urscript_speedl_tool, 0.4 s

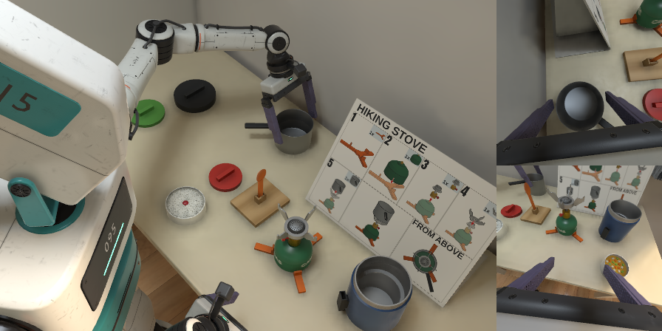R 13 1069 477, 45 75 48, 73 0 -68, 121. L 128 1107 1051, 25 93 -25, -72 0 -70, 128. Base. Camera 1976, 0 77 64, 100 0 0

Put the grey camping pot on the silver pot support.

speedl(in_tool([0.000, 0.000, 0.000, 0.00, 0.00, 0.00]), a=5) # right
rq_move(13) # right
speedl(in_tool([-0.013, 0.000, 0.037, -0.01, 0.00, 0.00]), a=5) # left
rq_move(0) # left
set_base([0.000, 0.000, 0.000])
